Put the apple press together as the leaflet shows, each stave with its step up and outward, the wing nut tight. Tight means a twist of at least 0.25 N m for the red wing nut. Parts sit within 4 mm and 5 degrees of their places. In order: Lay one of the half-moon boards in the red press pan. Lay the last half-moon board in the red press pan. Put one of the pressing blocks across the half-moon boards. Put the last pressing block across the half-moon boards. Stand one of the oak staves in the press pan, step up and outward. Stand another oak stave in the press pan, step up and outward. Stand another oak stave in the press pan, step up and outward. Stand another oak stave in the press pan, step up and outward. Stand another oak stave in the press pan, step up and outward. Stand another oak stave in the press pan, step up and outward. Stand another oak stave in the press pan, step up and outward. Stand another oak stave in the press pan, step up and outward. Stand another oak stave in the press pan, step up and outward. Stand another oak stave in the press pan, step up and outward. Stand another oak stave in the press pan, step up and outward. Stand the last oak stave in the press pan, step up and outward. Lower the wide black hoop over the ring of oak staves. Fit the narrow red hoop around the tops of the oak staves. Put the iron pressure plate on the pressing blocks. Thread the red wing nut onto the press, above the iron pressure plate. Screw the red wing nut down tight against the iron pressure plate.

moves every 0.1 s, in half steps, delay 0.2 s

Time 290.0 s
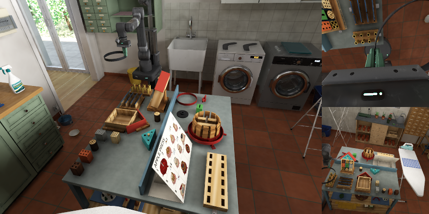C536 R425645639500600500404500528002e456577726

B492566495
B492568495
B491569495
B490570496
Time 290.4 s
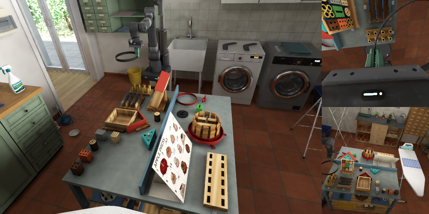C536 R452645633500600500404500529002e484577719

B490571496
B491571495
B491572495
B491573495
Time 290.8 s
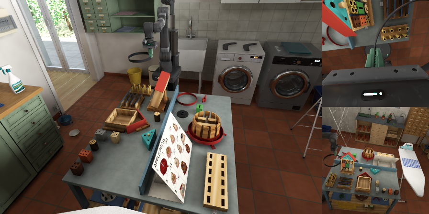C536 R485645625500600500405500530002e515577712

B490574495
B490574495
B490574495
B491574495
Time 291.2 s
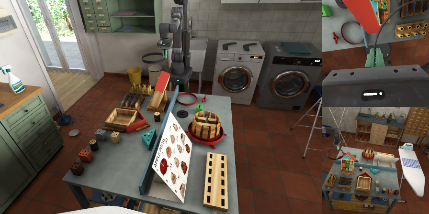C536 R511645618500600500405500532002e546577703

B491574495
B490573495
B490573495
B491572495
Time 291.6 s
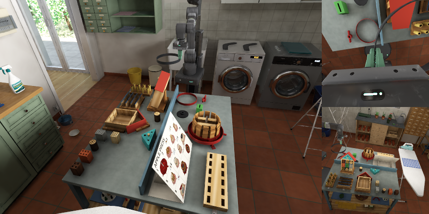C536 R542645609500600500406500533002e578577694

B491572495
B491571495
B491569496
B491568496
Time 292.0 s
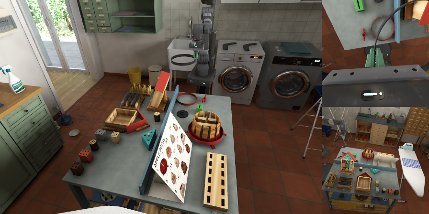C536 R571645600500600500406500535002e608577685

B491567495
B491566495
B491564496
B492562496
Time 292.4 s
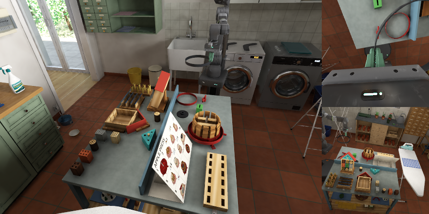C536 R599645592500600500407500536002e637577676

B492560496
B492559496
B493557496
B493554496
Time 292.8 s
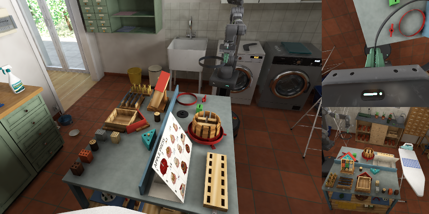C536 R624645584500600500407500537002e663577668

B493551497
B493549497
B494547497
B494544497
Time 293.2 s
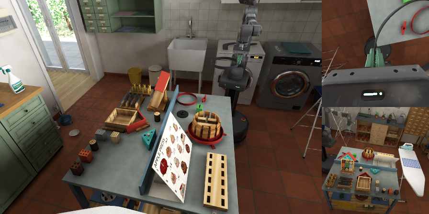C536 R645645577500600500408500538002e684577660

B495541497
B495539497
B495536498
B496533498
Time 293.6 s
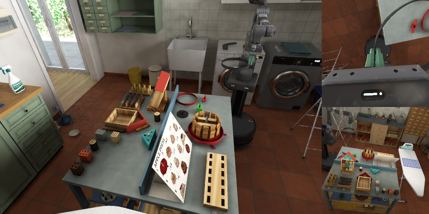C536 R664645570500600500408500539002e702577654

B496530498
B496527498
B497523498
B498520499
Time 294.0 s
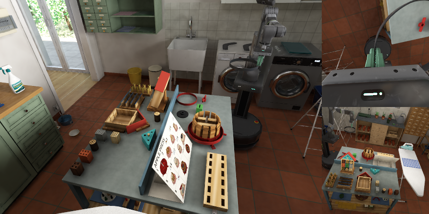C536 R675645566500600500408500540002e715577649

B498517499
B498514499
B498510499
B499507500
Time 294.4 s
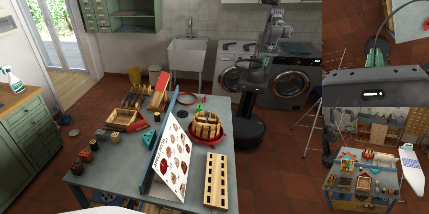C536 R683645563500600500408500540002e722577646

B500504500
hold
hold
hold
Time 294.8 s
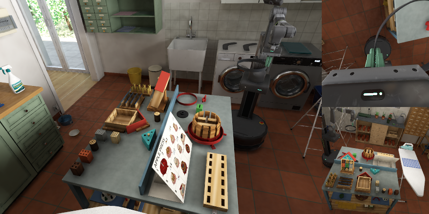C536 R686645562500600500408500540002e724577646

hold
hold
B502503496
B506508490
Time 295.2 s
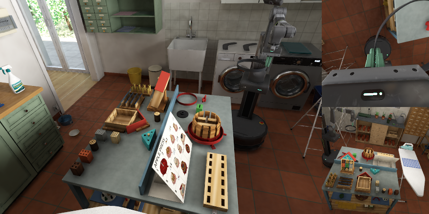C536 R685645562500600500408500540002e724577646

B511514482
B515520474
B520526467
B524532460
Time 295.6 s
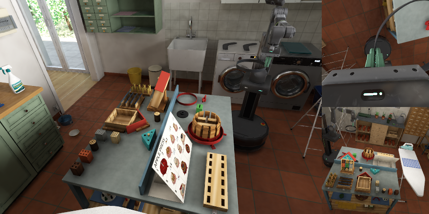C536 R682645559500600500411500545002e725577640

B528536454
B531540448
B535544443
B538547439
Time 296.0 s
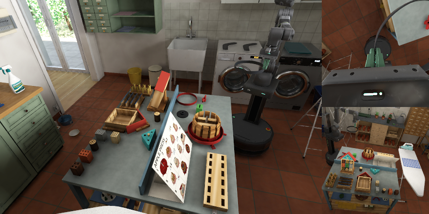C536 R674645549500600500418500557002e728577623

B540549435
B542551432
B543553430
B544554429
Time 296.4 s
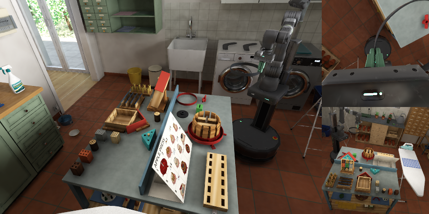C536 R659645537500600500431500572002e727577600

B545553429
B544553430
B543552431
B541550433
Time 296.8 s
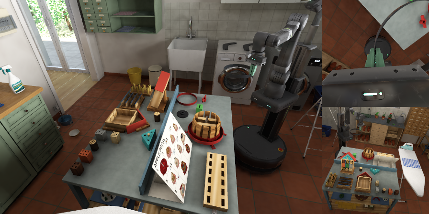C536 R640645528500600500448500586002e720577574

B539548437
B536545441
B533542446
B529537451
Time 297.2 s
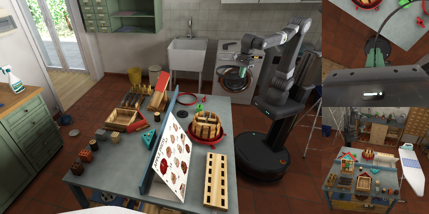C536 R622645524500600500466500594002e710577554

B526533457
B522528464
B517523471
B512517478
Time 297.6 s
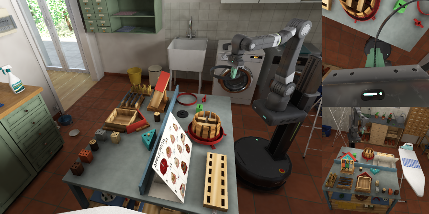C536 R610645523500600500479500598002e700577541

B508511486
B504505494
hold
hold
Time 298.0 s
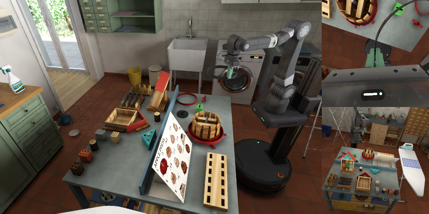C536 R605645523500600500484500599002e697577536

hold
hold
R494508487
R486520471
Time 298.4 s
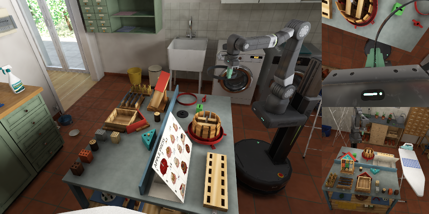C536 R606645523500600500484500599002e697577536

R472538447
R460550431
R455560420
R454562418
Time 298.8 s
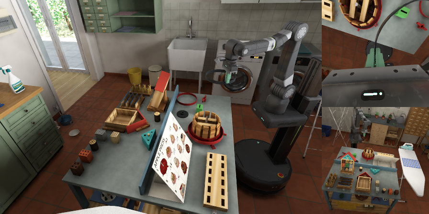C536 R599654512500600500484500599002e688579531

R454560418
R455560420
R456562419
R456562417
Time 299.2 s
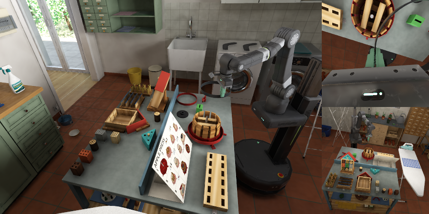C536 R589668494500600500484500599002e674585521

R454560418
R456562422
R465570437
R476574454
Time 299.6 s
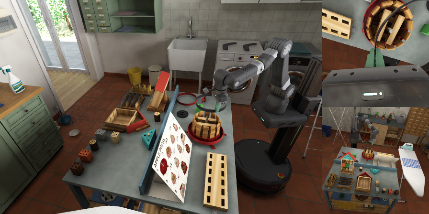C536 R577685473500600500484500599002e660596508

R487562477
R496542495
R501518502
hold
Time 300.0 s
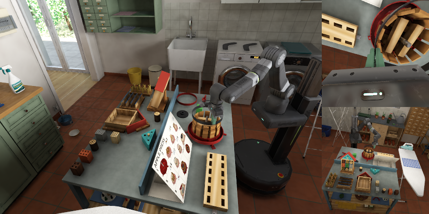C536 R574698469500600500484500599002e654604502

hold
R502496504
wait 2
R502496504
R501498506
hold
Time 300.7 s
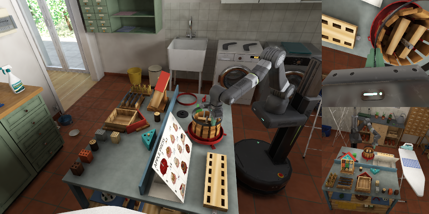C536 R574698469500600500484500599002e654604502

R502496504
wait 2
R503504501504500500500
R505510502506500499500
R505514502
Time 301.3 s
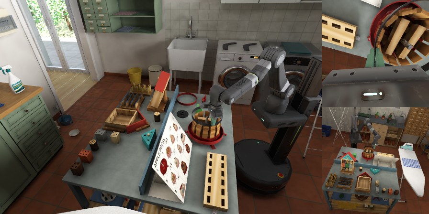C536 R574698469500600500484500599002e653604502

R505514502504500500500
R504514503
R502514504
R502512504
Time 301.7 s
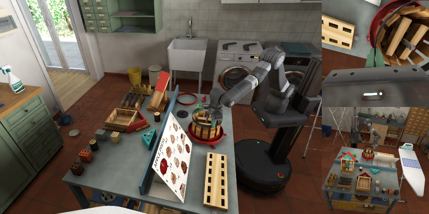C536 R575702469501600503484497599002e653606500

R502510504
hold
hold
hold
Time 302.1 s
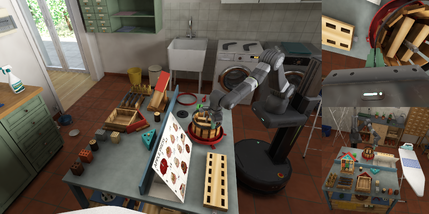C536 R575705469501600503484497599002e652607500

R502498504501500502511
hold
hold
R503496501500500500500
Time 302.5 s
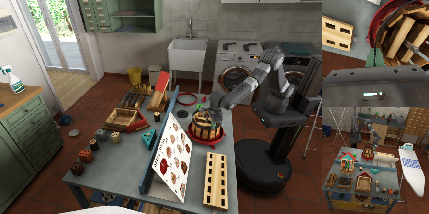C536 R575705469500600503484497599009e652606500

R503488501
R501468502
R499442507498500501500
R499416516496502502500
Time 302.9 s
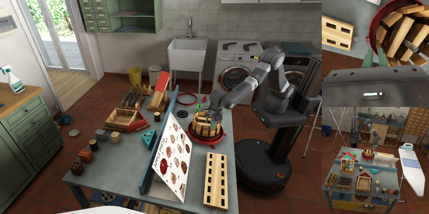C536 R575702469500600503484497599013e653605500

R492416544496506502500
R484444581497510499500
R474474608497512499512
R470490617500512500500
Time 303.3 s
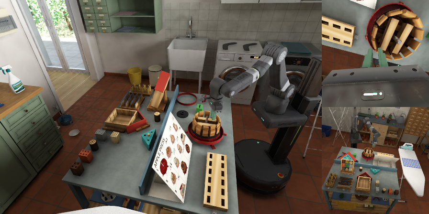C536 R573686479499600500488500599013e656599508

R471496619500514500500
R473498619500514500500
R473498619500514500500
R473498619501514502500
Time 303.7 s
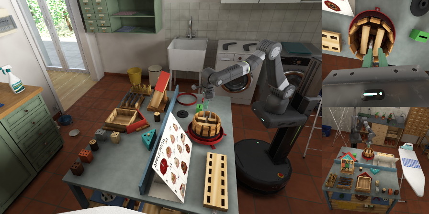C536 R566685505500600499499501600025e653598520

R471498619503514501500
R471498619502514499500
R471498619500512500500
R472498618500512500500
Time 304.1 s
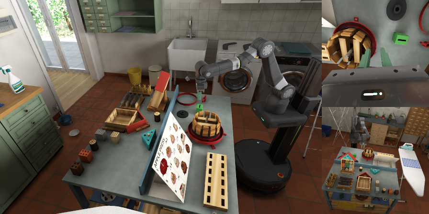C536 R559685531500600500509500600025e648599531

R472498618501514502500
R472500618501514502500
R472498618500514500500
R472498618502514499500
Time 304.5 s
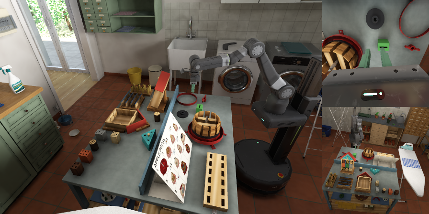C536 R552685558499600499520501598025e641604542

R473510611503512501500
R476532598501512502500
R484556572500510500500
R491578537
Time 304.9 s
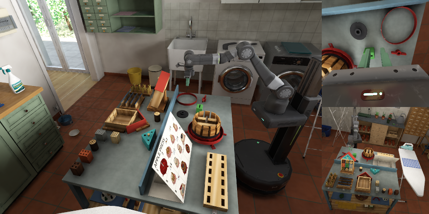C536 R546688583500600500529500596025e633614554

R498590510
R502592499
R501594497
R501594497
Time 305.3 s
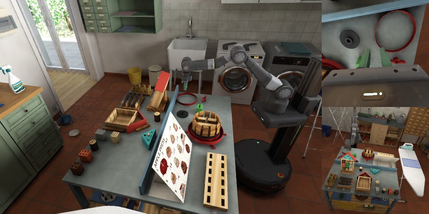C536 R544708588500600500531500595025e628621557

R502582499
R504560498
R504536498
hold
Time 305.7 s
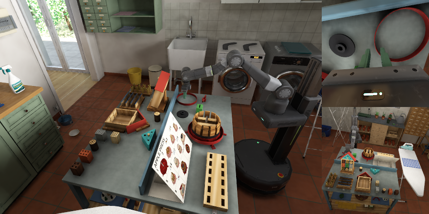C536 R544726588500600500531500595025e623628558

R502500499
hold
hold
hold
R501498497
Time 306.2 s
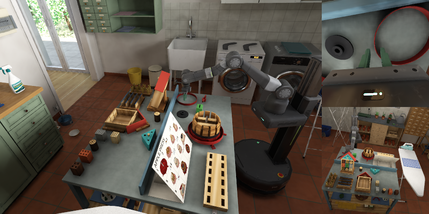C536 R544728588500600500531500595025e623629558

R502498495
hold
R503496496
hold
hold
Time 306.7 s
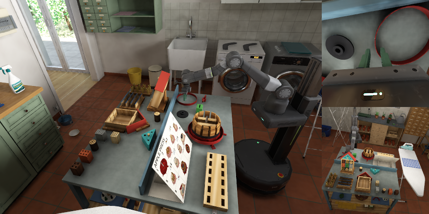C536 R544728587500600500531500595025e623629558

R500514500
R500530500
R500546500
R499554498
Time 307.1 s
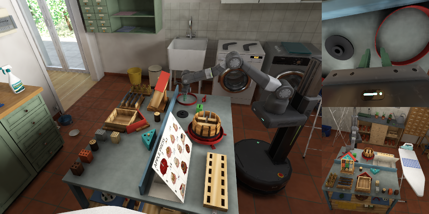C536 R544733587500600500531500595025e622631558

R499542498
R500524500
R502508499
R502502499
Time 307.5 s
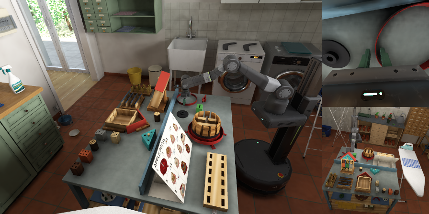C536 R544741587500600500531500595025e619636558

R502500499
R502500499500500500474
hold
hold
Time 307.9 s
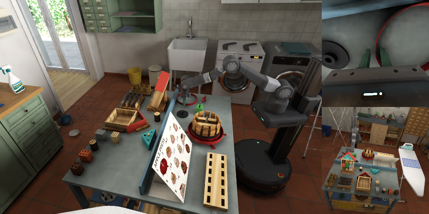C536 R544742587500600500531500595025e619636558

hold
hold
hold
hold
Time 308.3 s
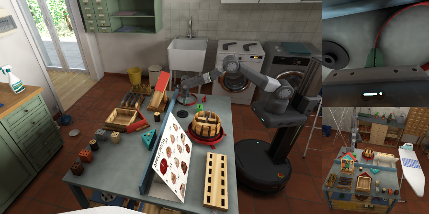C536 R544742587500600500531500595002e619637558

hold
R502478499
R502456499
R503424501
R502400499
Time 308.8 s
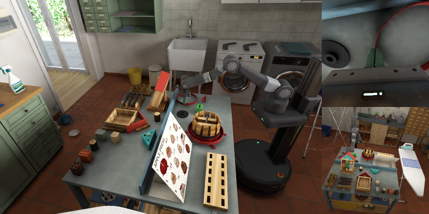C536 R544737587500600499531501595002e620634558

R504390498
R504392498
R502392499
R501392497
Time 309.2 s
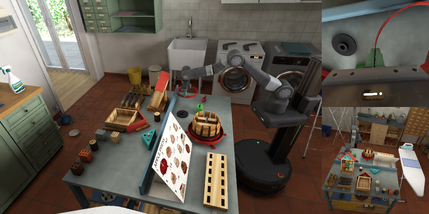C536 R544715587500600499531501595002e626624557

R503394492502502499500
R503398483502508499500
R504420449503526501500
R507448412503544501500
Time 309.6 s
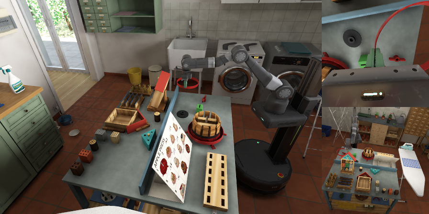C536 R544692585500600500534500594002e631617556

R509476389502554499500
R509492385500558500500
R510498382500558500500
R510498382500558500500
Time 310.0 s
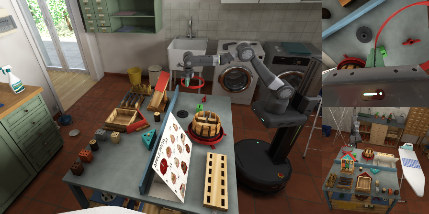C536 R545685563499600500568500573002e635611544

R510496382500560500500
R511498384502560499500
R510498382502560499500
R510498382499560498500
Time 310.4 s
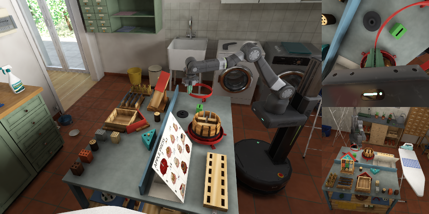C536 R547685537499600501594501534002e638608532

R511498384499560498500
R509502389500558500500
R508526405500550500500
R507550428499538498500
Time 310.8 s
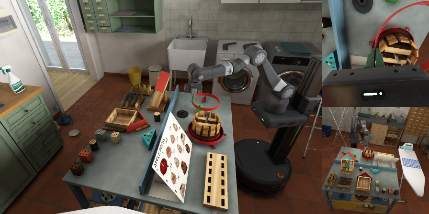C536 R548686511499600501599501487002e639609520

R505554460499520498500
R505542487499506498500
R503520501
hold
